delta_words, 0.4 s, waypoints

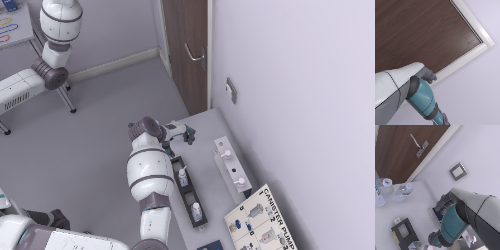R -91 1245 638, 18 96 -20, 72 1 70, 66, tips 21 15 153, 34 101 155, 9 101 154. L -187 688 974, 86 1 -52, -52 2 -86, 119, tips 21 14 152, 30 -130 154, 6 -130 154. Camera 1458, -4 86 51, 100 5 0

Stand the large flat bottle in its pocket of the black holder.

R left 28 down 15 away 114 tipnear 2 ccw 41 tipright 6 open 1t500499500i500500500 L right 1 down 1 away 1 tipaway 0t500500500
